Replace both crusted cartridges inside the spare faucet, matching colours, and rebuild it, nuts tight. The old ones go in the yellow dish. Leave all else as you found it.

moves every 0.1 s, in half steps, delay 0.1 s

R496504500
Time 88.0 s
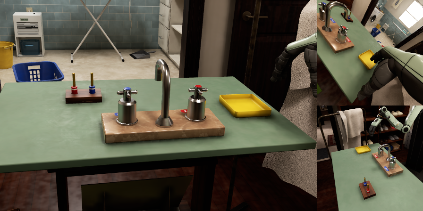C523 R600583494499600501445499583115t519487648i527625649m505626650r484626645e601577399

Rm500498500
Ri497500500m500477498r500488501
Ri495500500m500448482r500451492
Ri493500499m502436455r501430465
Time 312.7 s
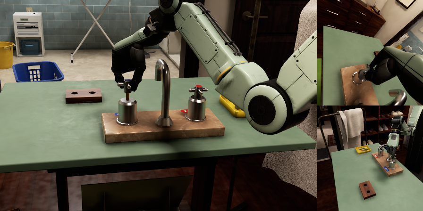C523 R483585485500600500416500554004t520543648i520579650m508554575r487551567e554569410

hold
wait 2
R497502499
hold
hold
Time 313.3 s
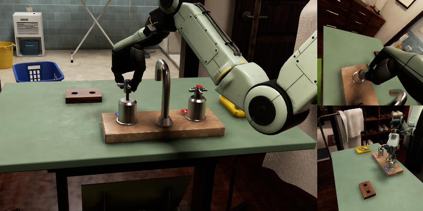C523 R483585485500600500416500554004t520544648i520579650m508554575r487551567e554569410

hold
R497520499
R497534499
R498530501
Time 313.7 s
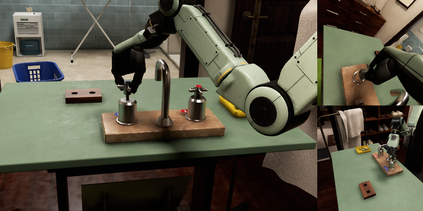C523 R483588485500600500416500554004t520544648i520579650m508554575r487551567e555570409

R498520501t501506498i501493498
R497512499t500502499i500497499
R497508499t500499500i500501500
hold
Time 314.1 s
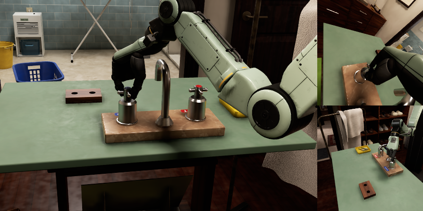C523 R484591485500600500416500554005t520543648i520580650m508554575r487551567e555570409

Rt500499500i500501500
Rt500499500
Rt500497500i500503500
Rt500491500i499507500m500499504r500499503
Rt500489500i499506500m500498508r500498507
Rt500491500i499503500m500498509r500498509
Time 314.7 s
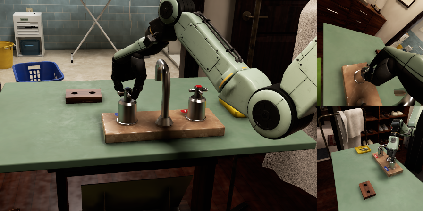C523 R484591485500600500416500554014t519536648i520586650m508553578r487551569e555570409

R496500500t500495500m499499508r500498508
R496476500t500494500i500503500m499500506r500499505
R497448499t500491500i500506500m500500503r500500503
R496434488i500505500m500501502
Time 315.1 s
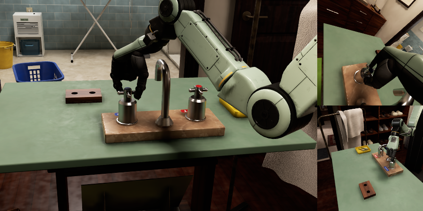C523 R484586485500600500416500554023t519528648i519589650m508552588r487548578e554569410

R496438473i500502500m500501502
R495446449i500499500
R496458433i500498500m500500501
R497478453
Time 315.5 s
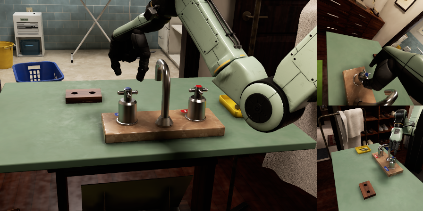C523 R484572476500600500416500554032t519522648i519592650m508553590r487549579e551569408

R496496484
hold
hold
hold
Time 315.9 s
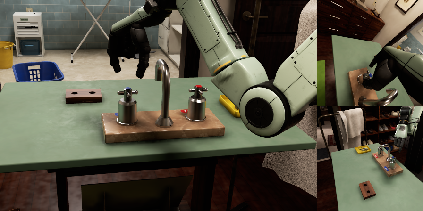C523 R484570472500600500416500554031t519521648i519591650m508552590r487549579e551569408

R496504500
hold
hold
hold
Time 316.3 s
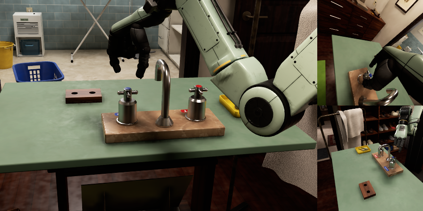C523 R484570472500600500416500554031t519521648i519591650m508552590r487549579e551569408

hold
hold
hold
hold
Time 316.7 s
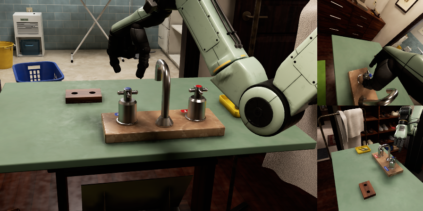C523 R484570472500600500416500554031t519521648i519591650m508552590r487549579e551569408

hold
hold
hold
hold
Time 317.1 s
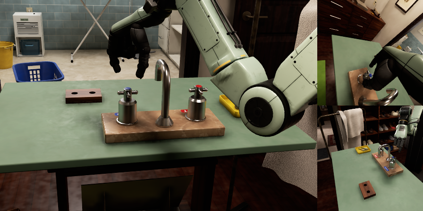C523 R484570472500600500416500554031t519521648i519591650m508552590r487549579e551569408

done
